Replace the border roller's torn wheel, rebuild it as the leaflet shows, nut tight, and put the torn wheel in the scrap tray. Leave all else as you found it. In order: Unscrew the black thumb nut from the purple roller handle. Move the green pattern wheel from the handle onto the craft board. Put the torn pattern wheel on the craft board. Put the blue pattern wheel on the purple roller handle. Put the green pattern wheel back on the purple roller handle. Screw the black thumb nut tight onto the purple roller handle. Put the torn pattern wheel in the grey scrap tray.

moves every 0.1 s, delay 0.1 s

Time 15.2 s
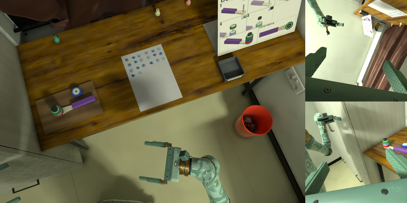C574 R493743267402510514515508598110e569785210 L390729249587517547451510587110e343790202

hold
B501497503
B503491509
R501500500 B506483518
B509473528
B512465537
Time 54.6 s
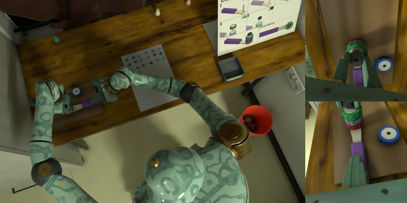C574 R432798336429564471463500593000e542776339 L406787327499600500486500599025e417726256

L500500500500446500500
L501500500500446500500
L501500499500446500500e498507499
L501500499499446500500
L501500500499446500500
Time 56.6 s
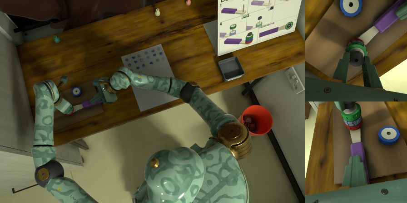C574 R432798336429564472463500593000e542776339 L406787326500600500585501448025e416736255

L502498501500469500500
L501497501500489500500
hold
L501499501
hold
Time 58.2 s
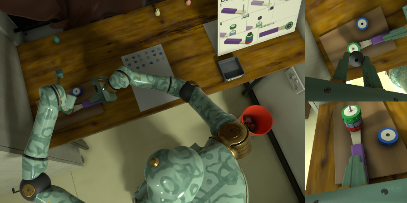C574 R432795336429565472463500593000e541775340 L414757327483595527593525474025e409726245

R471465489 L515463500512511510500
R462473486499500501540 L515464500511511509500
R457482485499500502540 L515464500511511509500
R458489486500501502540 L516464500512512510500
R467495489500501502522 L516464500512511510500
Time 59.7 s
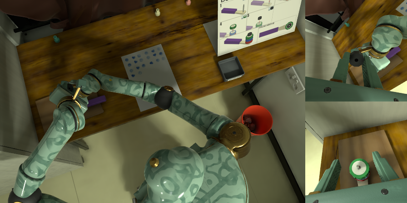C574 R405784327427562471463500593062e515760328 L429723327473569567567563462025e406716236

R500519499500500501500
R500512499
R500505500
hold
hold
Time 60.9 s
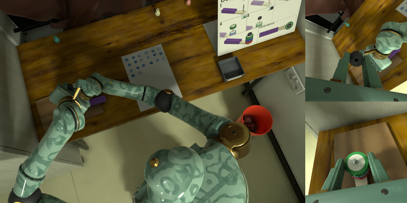C574 R404792327427561471463500593045e515764326 L429723327473569567567563462025e406716236

R500482499
R501476500
R504474504e501492506
R515482517e511499513
R527495531e522506521
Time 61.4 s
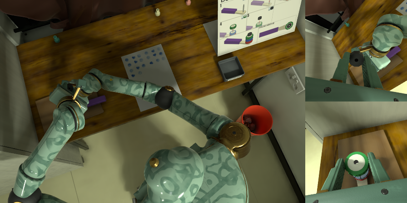C574 R406782329427561471463500593045e516760329 L429723327473569567567563462025e406716236

R533507538e527510522
R533515538e527511518
R529524533e523513512
R524532527
R516533519
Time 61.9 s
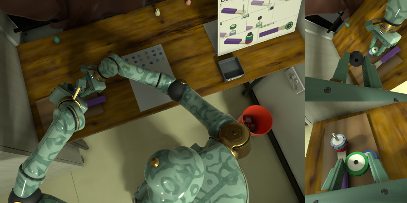C574 R421788346427561471463500593045e529766338 L429723327473569567567563462025e406716236

R509529511
R504521504
R501512501
R500505499
R501502499
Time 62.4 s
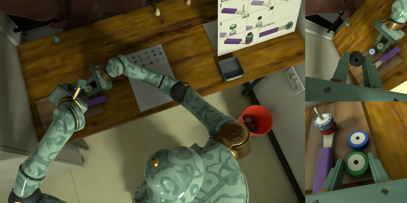C574 R426802352427561471463500593045e532770337 L429723327473569567567563462025e406716236

hold
hold
R500499500500500500517
hold
hold
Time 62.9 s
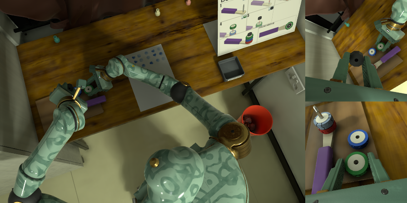C574 R426802352427561471463500593059e532770337 L429723327473569567567563462025e406716236

hold
R500498500
R500491500
R499483497
R491477487
R481475476
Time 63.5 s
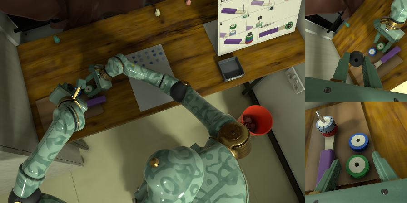C574 R425798351427561471463500593062e532769338 L429723327473569567567563462025e406716236

R473477467 L500499499
R469481463
R470482463
R473484466e475490481
R480488475e481493484
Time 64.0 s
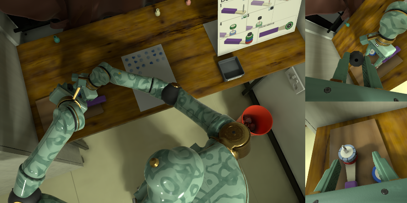C574 R411787335427561471463500593062e521763333 L429723327473569567567563462025e406716236

R487492484
R494495492
hold
hold
hold
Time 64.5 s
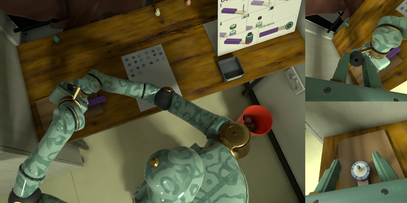C574 R404783327427561471463500593062e515761328 L429723327473569567567563462025e406716236

R500508500
R500516500
R500523499
R501525500
R501519500
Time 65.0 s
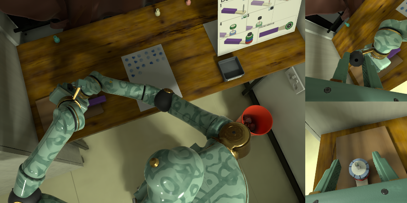C574 R404790327427561471463500593062e515763326 L429723327473569567567563462025e406716236

R501512500
R500505499
hold
hold
R501499500500500500472
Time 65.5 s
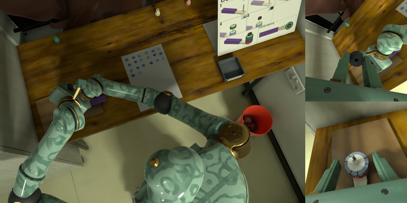C574 R404796327427561471463500593062e515765325 L429723327473569567567563462025e406716236

hold
hold
hold
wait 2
R500491499
R500483499
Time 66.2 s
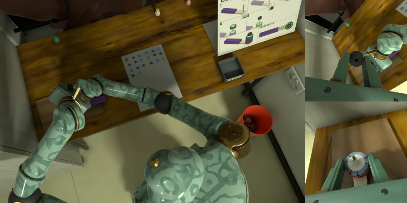C574 R404796327427561471463500593045e515765325 L429723327473569567567563462025e406716236

R500476500
R501473501
R505470503
R510470507
R523479519
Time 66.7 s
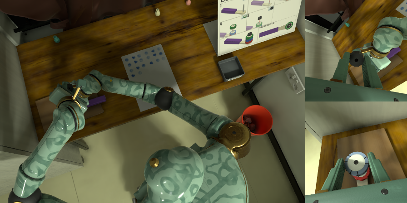C574 R405784328427561471463500593045e516761329 L429723327473569567567563462025e406716236

R535490530e528509524
R541501535
R541508535
R538518532
R536527530
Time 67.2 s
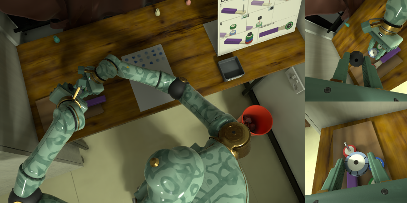C574 R422779343426561471463500593045e531764341 L429723327473569567567563462025e406716236

R532534528
R527537524
R519535516
R511530509
R505522504
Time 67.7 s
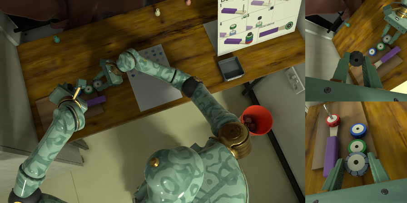C574 R438797356427561470463500593045e545772343 L429723327473569567567563462025e406716236

R502514501
R501506500
hold
hold
R500499499500500500517
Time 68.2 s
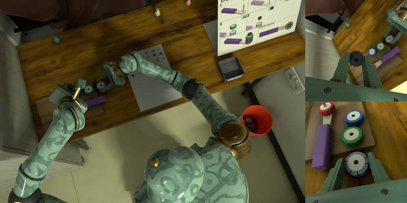C574 R440804357427561471463500593045e546775342 L429723327473569567567563462025e406716236

hold
hold
hold
R500498500
R500491500e499500500
R498484499500501500500
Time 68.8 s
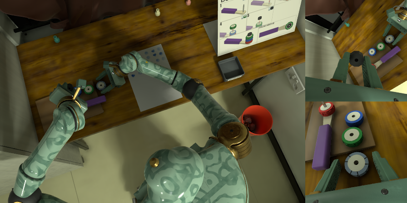C574 R439803357427561471463500593062e545775342 L429723327473569567567563462025e406716236

R486480495501506500500
R472479492500511500500
R462482489500514500500
R458486488500517500500
R457488487500517500500
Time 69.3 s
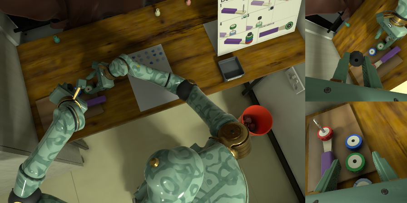C574 R426794354423561483479500598062e538772340 L429723327473569567567563462025e406716236

R461489489500516500500
R472492492501512500500
R483494495501508500500
R492497498
R498499499
